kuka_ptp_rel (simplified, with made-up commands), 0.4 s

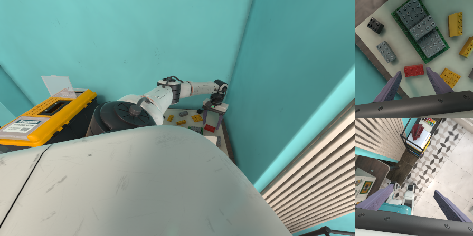R joints 133 39 -97 110 -51 98 -108, 343 -144 419, 0 0 -100, 0 -100 0, 128. L joints 57 62 -63 51 -100 78 -154, 467 598 50, 0 0 -100, -65 76 0, 77. Torso joints 378. Base. Head 73 40. Camera 94 81 607, 22 74 -64, 96 -29 0

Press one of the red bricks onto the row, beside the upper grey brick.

R: PTP_REL {A1 0.01, A2 0.06, A3 0.00, A4 0.05, A5 0.00, A6 -0.01, A7 0.00}
L: PTP_REL {A1 -1.48, A2 -1.36, A3 -0.25, A4 -2.12, A5 0.26, A6 -2.13, A7 -0.94}
L: GRIP(37.4)
